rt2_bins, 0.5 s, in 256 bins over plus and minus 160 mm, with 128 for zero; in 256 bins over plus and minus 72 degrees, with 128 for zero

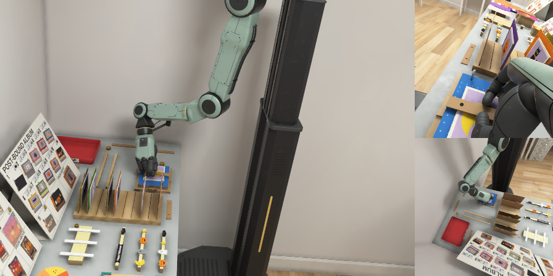R 337 -53 33, -28 5 -96, 15 99 1, 6, tips 22 38 129, 24 72 131, 8 55 76, -14 52 68. Base. Camera 326 1595 1071, -10 -88 -46, -99 5 12

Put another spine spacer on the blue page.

0 128 128 125 128 128 128 255 128 126 128 128 128 128 128 128 128 128 128 128 128 128 128
